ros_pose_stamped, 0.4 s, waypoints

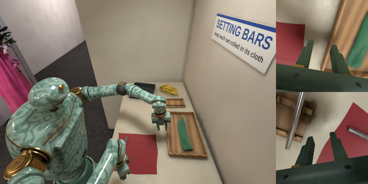R 448 -168 83, 0 1 -100, -59 81 1, 33. L 669 109 88, 13 -1 -99, 99 -5 13, 35. Base. Camera 583 -481 786, -8 82 -57, 100 5 -5
right_pose: {position: {x: 0.4483, y: -0.1677, z: 0.0826}, orientation: {x: -0.310, y: 0.951, z: 0.006, w: 0.002}}
right_gripper: {position: 0.0329}
left_pose: {position: {x: 0.6689, y: 0.1090, z: 0.0877}, orientation: {x: 0.723, y: 0.688, z: 0.045, w: 0.047}}
left_gripper: {position: 0.0351}
base: {forward: 0.0000, left: 0.0000, turn_left: 0.000}

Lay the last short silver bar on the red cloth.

right_pose: {position: {x: 0.4549, y: -0.2202, z: 0.0853}, orientation: {x: -0.170, y: 0.985, z: 0.005, w: 0.001}}
left_pose: {position: {x: 0.6691, y: 0.1088, z: 0.0881}, orientation: {x: 0.722, y: 0.688, z: 0.047, w: 0.048}}
base: {forward: -0.0002, left: -0.0003, turn_left: 0.000}
